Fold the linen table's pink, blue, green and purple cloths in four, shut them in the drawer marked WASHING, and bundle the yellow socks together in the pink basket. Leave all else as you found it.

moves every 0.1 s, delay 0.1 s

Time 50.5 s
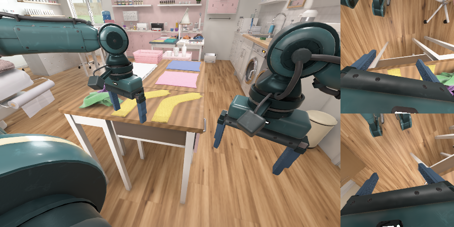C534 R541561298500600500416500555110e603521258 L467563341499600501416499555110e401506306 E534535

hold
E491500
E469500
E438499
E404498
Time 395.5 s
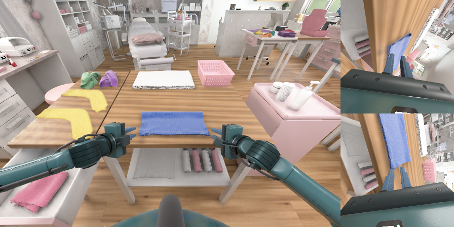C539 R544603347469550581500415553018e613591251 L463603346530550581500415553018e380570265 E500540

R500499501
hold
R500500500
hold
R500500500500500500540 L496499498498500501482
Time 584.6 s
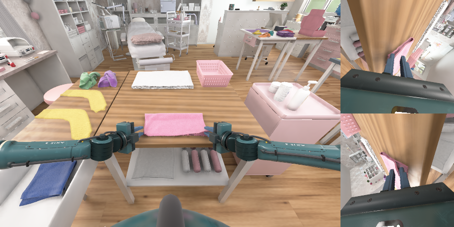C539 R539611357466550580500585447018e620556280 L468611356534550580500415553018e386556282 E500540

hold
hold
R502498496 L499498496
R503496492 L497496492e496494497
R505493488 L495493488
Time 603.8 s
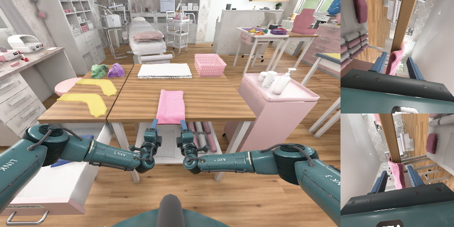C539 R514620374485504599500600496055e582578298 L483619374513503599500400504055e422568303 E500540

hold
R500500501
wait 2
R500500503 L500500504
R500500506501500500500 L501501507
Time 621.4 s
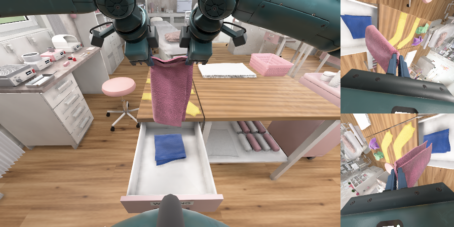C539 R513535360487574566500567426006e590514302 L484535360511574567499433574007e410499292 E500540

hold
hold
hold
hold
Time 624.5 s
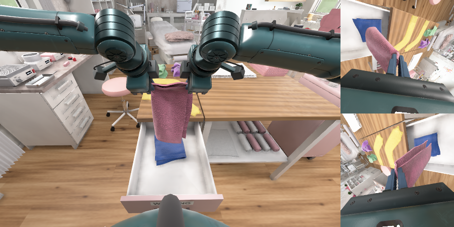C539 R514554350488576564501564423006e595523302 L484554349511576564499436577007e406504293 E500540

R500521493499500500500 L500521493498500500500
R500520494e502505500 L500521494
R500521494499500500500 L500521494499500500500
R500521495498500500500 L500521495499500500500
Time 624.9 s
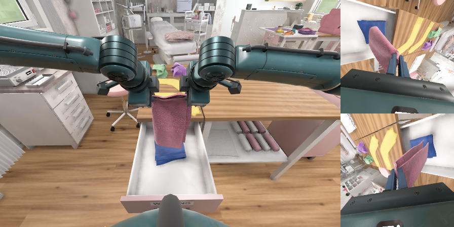C539 R514563347488577563500563423006e596526303 L484563347511577563499437578007e406507295 E500540

R500522496 L500521496
R500521497 L500521496499500500500
R500517497 L500516497
R500511498499500500500 L500511498499500500500
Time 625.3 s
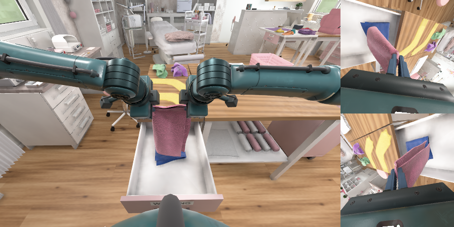C539 R514572345487578561500562422006e596531303 L484572345511578562499438578007e407511297 E500540

R500505499 L500506499
R500502500 L500502500
hold
hold
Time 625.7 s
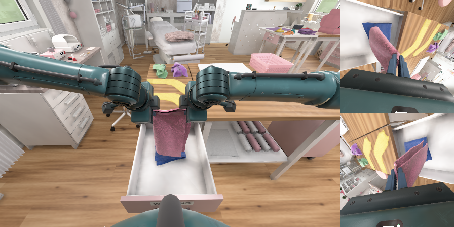C539 R514574345487578561500561421006e596531303 L484574345512578561499438579007e407512297 E500540

hold
L500500500
hold
hold
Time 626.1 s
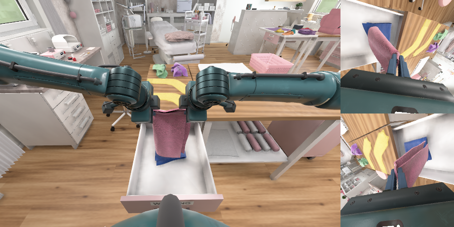C539 R514574345487578561500561421006e596531303 L484574345512578561499438579007e407512297 E500540

hold
hold
hold
hold
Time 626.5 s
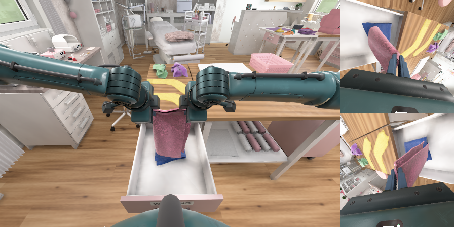C539 R514574345487578561500561421006e596531303 L484574345512578561499438579007e407512297 E500540

hold
hold
hold
hold
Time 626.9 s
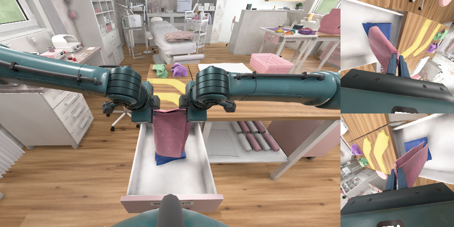C539 R514574345487578561500561421006e596531303 L484574345512578561499438579007e407512297 E500540

hold
hold
hold
hold
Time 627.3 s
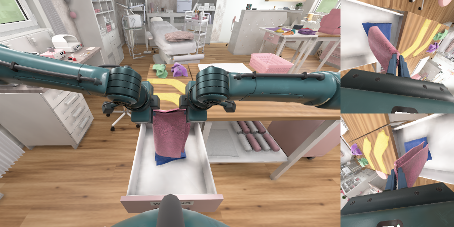C539 R514574345487578561500561421006e596531303 L484574345512578561499438579007e407512297 E500540

hold
hold
hold
hold
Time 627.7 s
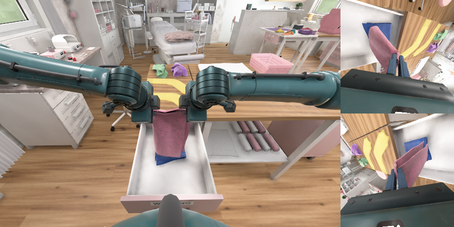C539 R514574345487578561500561421006e596531303 L484574345512578561499438579007e407512297 E500540

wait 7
R500504501 L500504501
R501509502 L500509502
R501513503 L500513503e502504503
R501516504 L500515504e501504503
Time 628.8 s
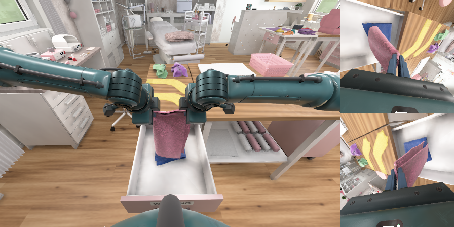C539 R514577346487578561500561421006e596533303 L484578346511578561499438579007e407513298 E500540

R500517506 L501516506500501499500
R500516508501499499500 L500516508
R500515510 L500515510
R500514511500500500500 L501514511
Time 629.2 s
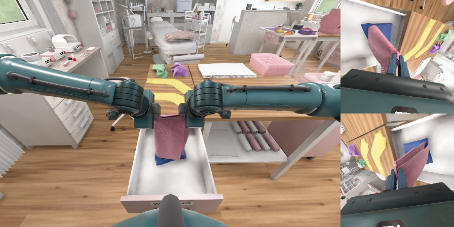C539 R514584349488578561501562422006e596537304 L484584349513578561500438579007e408517300 E500540

R501513513 L500513513
R501511514 L500512514
R500511514 L500511514
R500511514 L500510514
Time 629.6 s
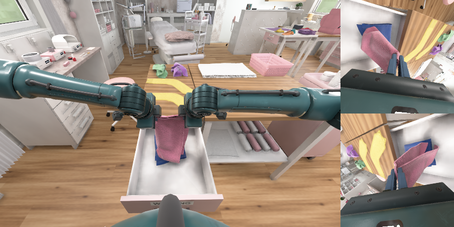C539 R514589355488578561501562421006e594540304 L484590355513578561500438579007e410521302 E500540

R501511514 L500510514
R501510514 L501510515
R500510514 L501511514
R500511514e496502502 L500511514
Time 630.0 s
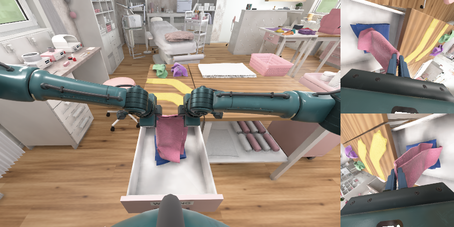C539 R514594361487578561501562421006e593542305 L484594361513578561500438579007e412524303 E500540

R500512514 L500511514
R500511514 L500511514
R501512513 L500512513500499500500e507505504
R501512513 L500513513e508505504
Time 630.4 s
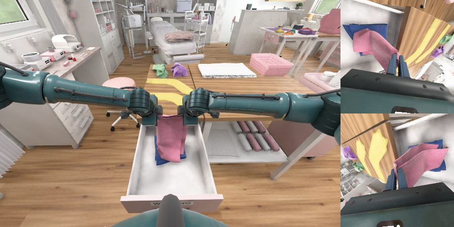C539 R514599367488578561500562421006e591544306 L484599367512578561500439579007e414528305 E500540

R500512513 L500512513
R500513513 L500512513
R500512512 L500512513
R501512512 L501513512
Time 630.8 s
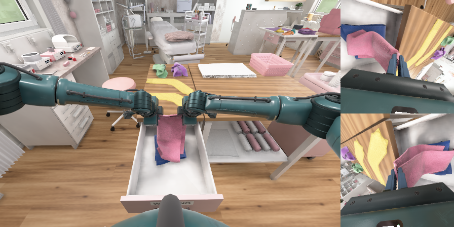C539 R514604373487578561500562421006e588547307 L484604372512578561500439579007e417531307 E500540

R501512513 L500513512
R500513513 L500513513
R500513512 L500512513
R501512512 L501512512
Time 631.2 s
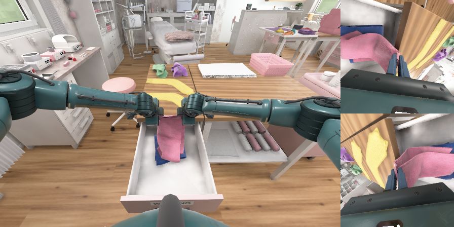C539 R514610378487578561500562421006e585550308 L484610378512578561500439579007e420535308 E500540

R501509510 L500509510
R500507507 L500507507
hold
hold
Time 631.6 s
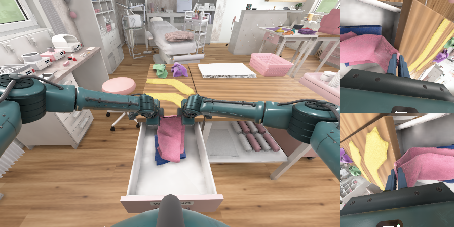C539 R514613381487578561500562421006e583552308 L484613381512578561500438579007e422537309 E500540

hold
hold
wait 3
R500496496500500499500 L500496497
R500492492 L499492493
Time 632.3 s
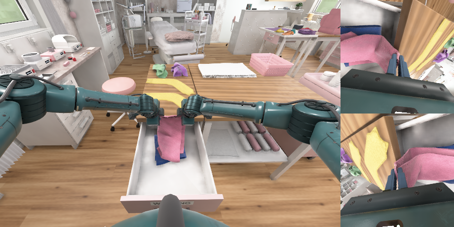C539 R514612381488578561501562421006e583551308 L484612380512578561500438579007e422537309 E500540

R499487488 L499487489
R499485486 L500485486
R499484485e509488498 L500484485e491486496
R500483485 L500483485e492485496
